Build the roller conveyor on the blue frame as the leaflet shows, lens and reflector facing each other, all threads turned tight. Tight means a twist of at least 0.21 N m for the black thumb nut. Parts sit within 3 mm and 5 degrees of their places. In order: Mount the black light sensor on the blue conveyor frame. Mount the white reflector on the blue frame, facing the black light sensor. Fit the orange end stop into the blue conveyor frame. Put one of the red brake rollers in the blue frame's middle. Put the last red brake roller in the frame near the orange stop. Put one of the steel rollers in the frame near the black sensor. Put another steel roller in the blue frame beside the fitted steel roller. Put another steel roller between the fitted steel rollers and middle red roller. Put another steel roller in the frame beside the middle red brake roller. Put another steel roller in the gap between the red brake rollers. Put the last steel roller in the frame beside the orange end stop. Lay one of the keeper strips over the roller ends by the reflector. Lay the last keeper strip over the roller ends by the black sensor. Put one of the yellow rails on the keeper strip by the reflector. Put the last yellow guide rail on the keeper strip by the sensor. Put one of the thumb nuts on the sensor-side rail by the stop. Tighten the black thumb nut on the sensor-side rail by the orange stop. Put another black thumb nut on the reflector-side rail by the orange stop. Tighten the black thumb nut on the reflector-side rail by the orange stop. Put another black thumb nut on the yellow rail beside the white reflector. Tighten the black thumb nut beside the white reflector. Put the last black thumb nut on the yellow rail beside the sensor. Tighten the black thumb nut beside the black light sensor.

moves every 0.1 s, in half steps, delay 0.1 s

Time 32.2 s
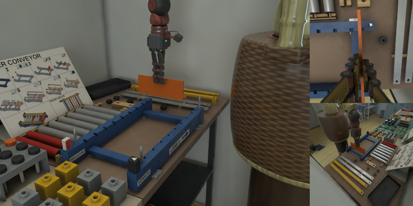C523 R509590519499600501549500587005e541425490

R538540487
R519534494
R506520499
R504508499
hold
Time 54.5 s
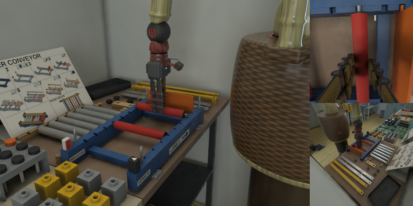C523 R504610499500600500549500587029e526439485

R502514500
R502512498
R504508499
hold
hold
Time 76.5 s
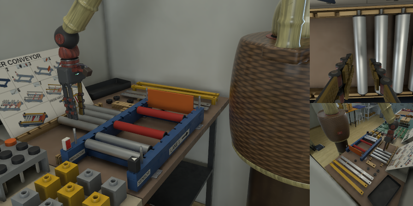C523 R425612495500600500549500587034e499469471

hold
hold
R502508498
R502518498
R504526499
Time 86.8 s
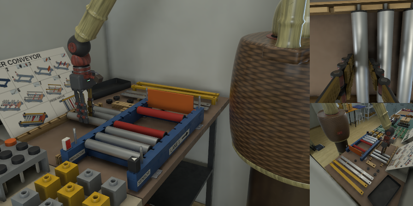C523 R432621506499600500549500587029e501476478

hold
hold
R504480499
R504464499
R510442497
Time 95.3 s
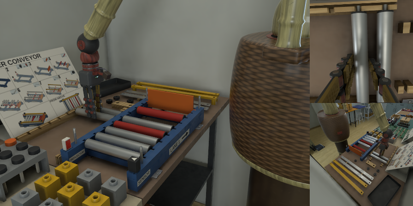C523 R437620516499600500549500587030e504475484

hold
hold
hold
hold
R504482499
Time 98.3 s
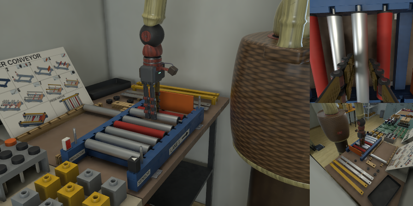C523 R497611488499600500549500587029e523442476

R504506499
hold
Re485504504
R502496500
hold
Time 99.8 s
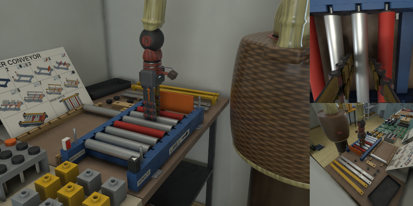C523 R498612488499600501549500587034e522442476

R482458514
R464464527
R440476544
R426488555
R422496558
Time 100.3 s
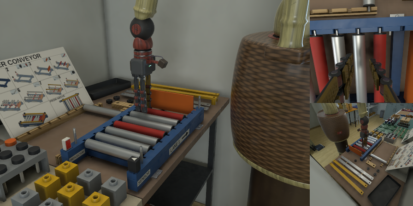C523 R485605497499600501549500587034e522439478

R420496558
R422494556500500502500
R424494556
R423496558
R422498558
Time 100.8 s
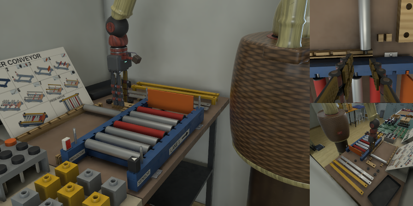C523 R462605514500600500549500587034e516449484

R422502556
R426508553
R442516541
R462522529
R482522514
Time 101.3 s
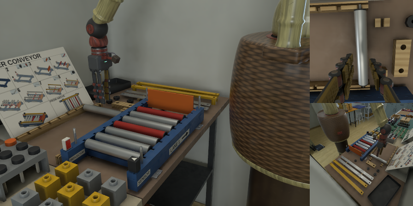C523 R444609526500600500549500587034e509465489

R495516503
R504506499
R504498501
hold
hold
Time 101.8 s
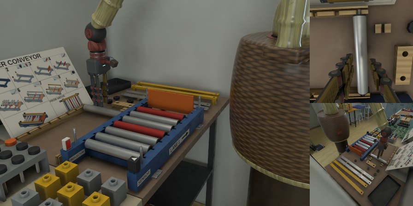C523 R443612527499600500549500587034e509467489

R504508499
R504520499
R504528499
R502528500
R502520500
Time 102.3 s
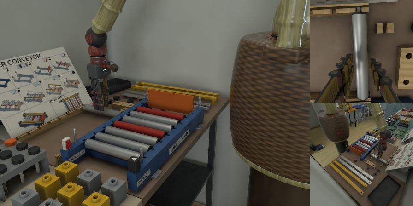C523 R443618527499600500549500587034e508472490

R504512499
R502502500
hold
hold
R504496499500500500466
hold
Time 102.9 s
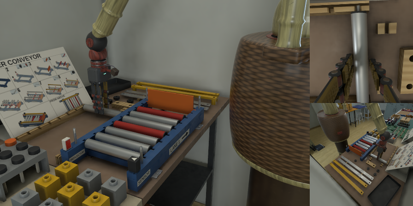C523 R443620527499600500549500587034e508474490

hold
hold
hold
hold
hold
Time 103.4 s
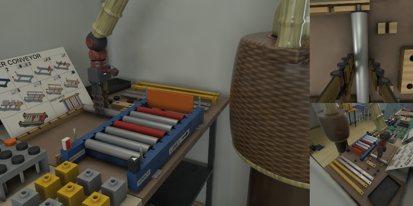C523 R443620527499600500549500587030e508474490

hold
hold
hold
hold
hold
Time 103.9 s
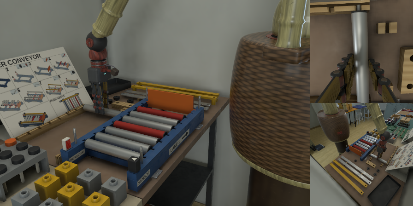C523 R443620527499600500549500587029e508474490

R502482500
R504468501
R506446501502500500500
R515432496504500499500
R534422488506500497500
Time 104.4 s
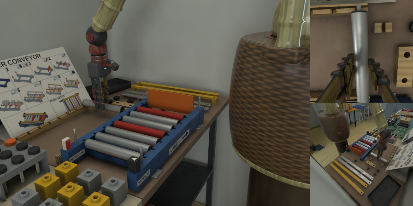C523 R444613527499600501549499587029e509469490

R555422479507500495500
R574434474507500495500
R585452471507500493500
R593468470507500493500
R593474470507500493500
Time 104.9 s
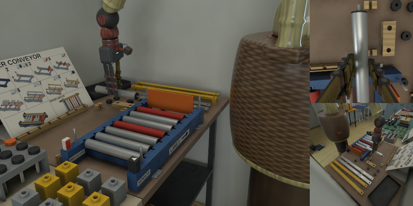C523 R464596520503600509548491587029e518443483

R595482468507500493500
R597486467507500493500
R600490465507500493500
R597492467509500493500
R597496469509502493500
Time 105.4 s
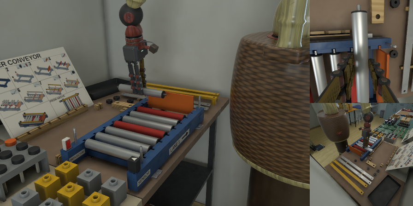C523 R488594512507599516548483586029e526434478

R595502470507502495500
R580524478505500495500
R560544490505500497500
R532554500
R515550508
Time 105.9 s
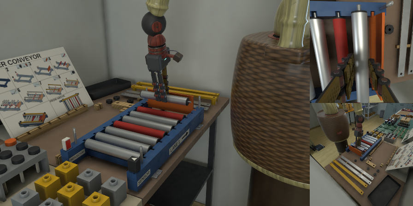C523 R508603507511597521548476585029e532437475

R507534507
R506518503
R504504501
hold
hold
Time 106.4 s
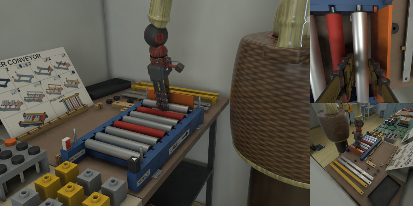C523 R509609508511597521547476585029e531443476

hold
hold
hold
hold
R504498501
hold
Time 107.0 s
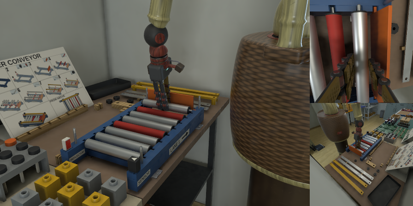C523 R509609508511597521547476585029e531443477

hold
R502494498
hold
R504498501
R506502503
R505504505
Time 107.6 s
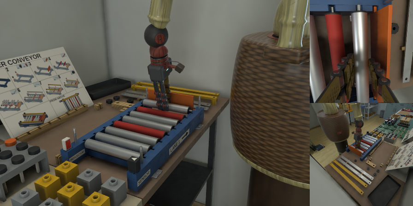C523 R509610509511597521547476585029e531443477

R504506503
R502506500
R502506498
R502506498
R504506499
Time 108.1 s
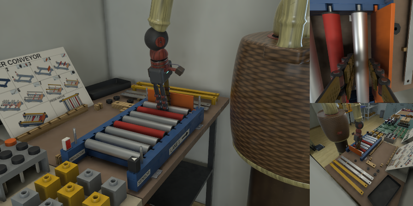C523 R509613509511597521547476585029e531446478

hold
hold
hold
R502498500500500500510
R502498498500500500504
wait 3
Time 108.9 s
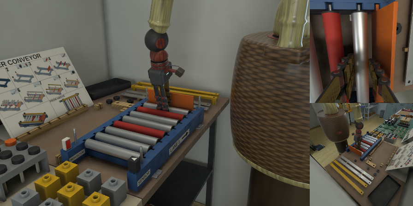C523 R509614509511597521547476585032e531447478

R504496501
hold
hold
hold
R501480496
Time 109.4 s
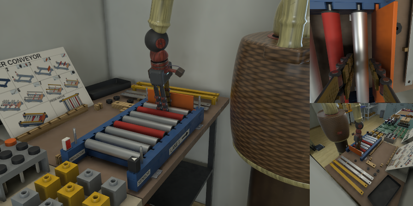C523 R509613509511597521547476585033e531447478

R497460492
R496438485
R496424485
R496412497
R498414518496500501500
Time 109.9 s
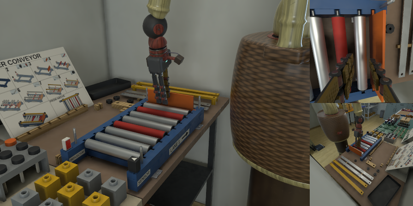C523 R508597507510597522547476585033e535432473

R500442557492500503500
R504474591489500505500
R504496605489502505500
R504504605491500505500
R504512602493500505500
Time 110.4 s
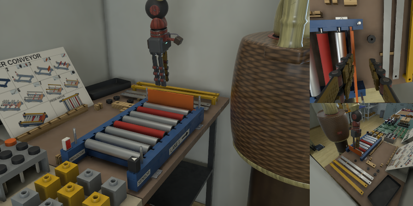C523 R508590530506599513548486586033e539427490

R505520598493500505500
R506534592493500505500
R505550585493500505500
R505568569493500505500
R503576553493498505500
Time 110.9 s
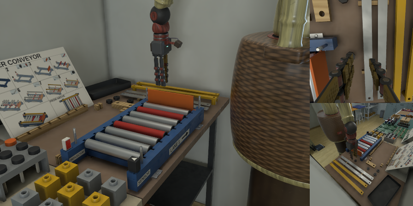C523 R508602554502600504549495587033e541442510

R502572531495500505500
R502558512497500504500
R502540500
R502522498500500502500
R502508498
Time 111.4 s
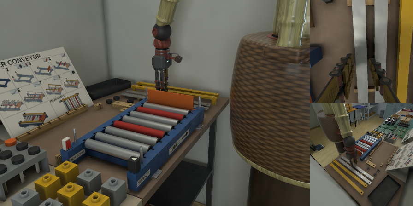C523 R508617559500600500549500587033e540456517

hold
hold
hold
R502510498
R504522499
R504522501
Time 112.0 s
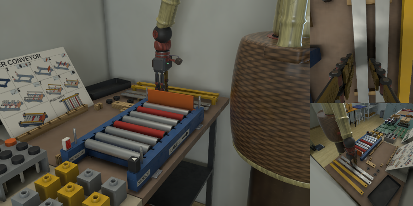C523 R508620558500600500549500587033e539459518

R502512502
R502504500
hold
hold
R502496498500500500467
hold
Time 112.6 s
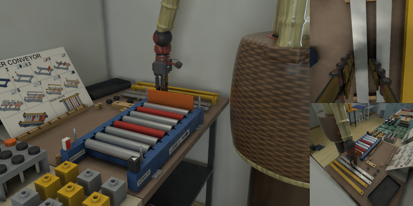C523 R508623559500600500549500587033e539461518

hold
hold
hold
hold
hold
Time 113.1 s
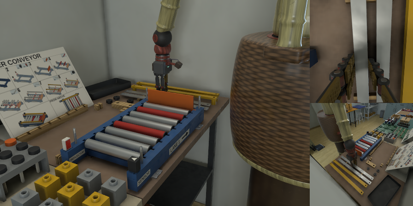C523 R508623559500600500549500587028e539461518

hold
hold
hold
R502482498
R502466498
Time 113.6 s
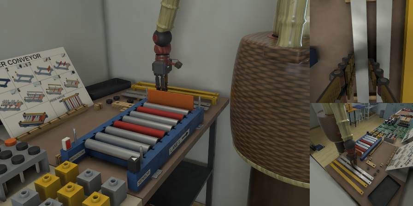C523 R508622559500600500549500587027e539461518

R502444498
R501426494500502500500
R492408485500510500500
R484400472500518500500
R476406456498526500500
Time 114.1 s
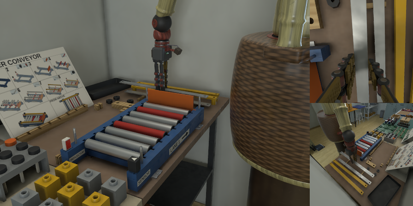C523 R506601555499600501555499583027e541442511

R469418445498532500500
R464436439498536500500
R462452438498538500500
R464464439498538500500
R466468439498538500500
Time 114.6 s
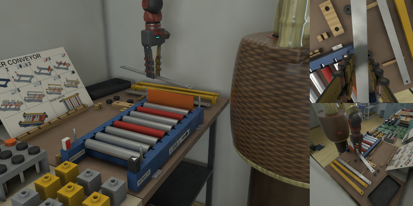C523 R496586539500600501580500560027e538429497

R466474439500538500500
R466478439500536502500
R464482439498536502500
R464484439498536502500
R466488439500536500500
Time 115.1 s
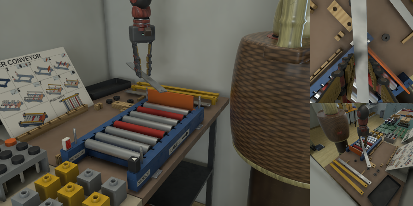C523 R486581522500600500596500527027e534424487

R466490439500538500500
R466492439500538502500
R464492439498536502500
R466494439498536502500
R466496441500538502500
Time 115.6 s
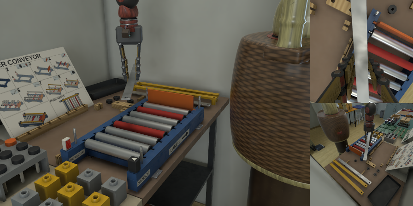C523 R476580507500600500600500495027e529424478

R466502439500538502500
R464508439500536500500
R466524441498536500500
R467538447500534502500
R481550465500522502500
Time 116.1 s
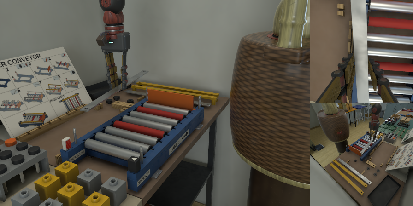C523 R466585490500600500592500460027e522427469

R492550483500510502500
R503538494
R504522501
R504508501
hold
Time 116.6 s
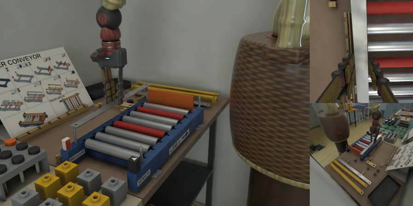C523 R464596487500600500588500453027e515436468

hold
hold
R498498498500502500500
R492500497500504500500
hold
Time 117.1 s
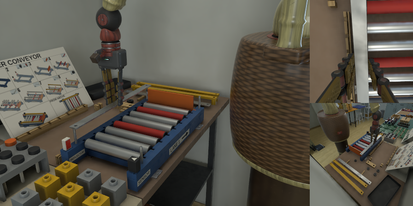C523 R463597486500600500587500452027e514437468

R500496500
R504496501
hold
hold
hold
R502498498
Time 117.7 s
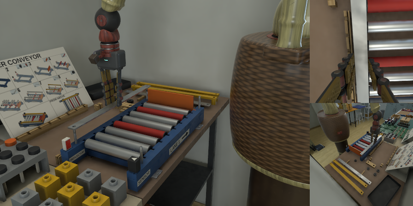C523 R463597486500600500587501451027e514437468

R502502498
R502506500
R502506500
R504504501
hold
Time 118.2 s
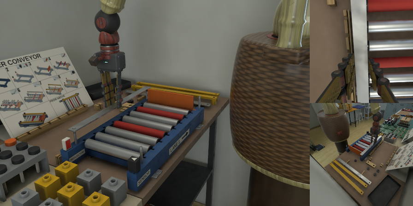C523 R462599486500600500587500451027e513439468

hold
hold
R502504498
R502516498
R502528500
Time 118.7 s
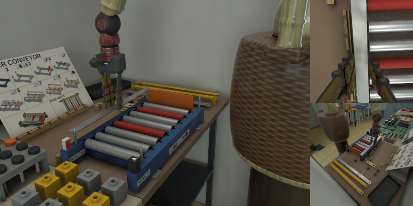C523 R462601486500600500587500451027e513441468

R502532500
R504530501
R504522501
R504514499
R502506498
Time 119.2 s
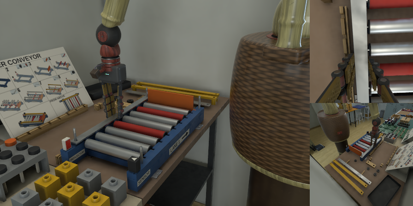C523 R463609487500600500587500451027e510447469

hold
hold
hold
R502496500500500500510
R502496500500500500508
hold
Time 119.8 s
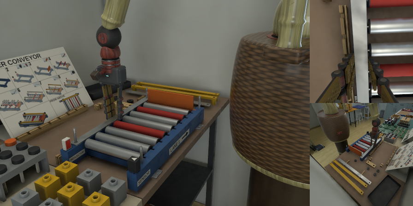C523 R462610486500600500587500451027e510448470

hold
hold
hold
hold
hold
R502478500
